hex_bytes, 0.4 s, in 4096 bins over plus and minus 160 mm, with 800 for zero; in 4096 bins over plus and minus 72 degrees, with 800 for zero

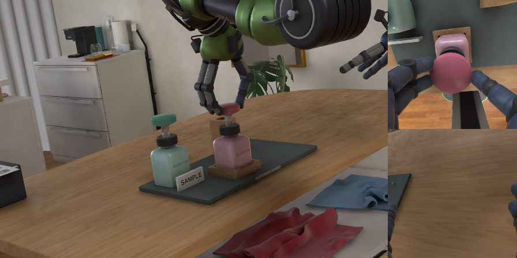R 349 274 1514, -78 55 32, 50 24 83, 126, tips 0 -75 146, 12 74 147, -12 74 147. L 31 257 1233, -3 100 -1, 82 4 57, 40, tips 0 29 145, 12 -29 146, -12 -29 146. Base. Camera 407, -3 23 97, 99 14 0

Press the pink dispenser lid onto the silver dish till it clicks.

80080080080080080000080080080080080080080080080080C8057C0800800800AB38008FD83F80071B83380071A833800800800
